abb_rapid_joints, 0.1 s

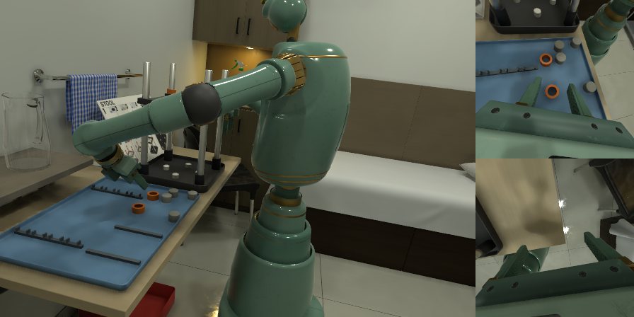R joints 7 45 1 131 160 163 137, 330 -347 899, 0 0 -100, 0 -100 0, 110. L joints 71 61 -88 67 -83 99 -147, 440 370 859, -25 -62 -74, -93 36 0, 51. Torso joints 329. Base. Camera 24 1171 1231, 15 -94 -29, -98 -19 11
T_ROB_R: MoveAbsJ [6.7,44.9,1.1,131.0,159.8,163.0,137.4], vmax, fine, tool0;
T_ROB_R: g_MoveTo 110.0;
T_ROB_L: MoveAbsJ [71.3,60.7,-87.7,66.5,-83.0,98.5,-146.9], vmax, fine, tool0;
T_ROB_L: g_MoveTo 51.1;
Set_torso [329.5];
Set_base [0.0,0.0,0.0];

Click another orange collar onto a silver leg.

T_ROB_L: MoveAbsJ [68.2,59.2,-87.3,63.5,-81.6,95.7,-148.1], vmax, fine, tool0;
Set_base [0.0,-0.1,0.0];
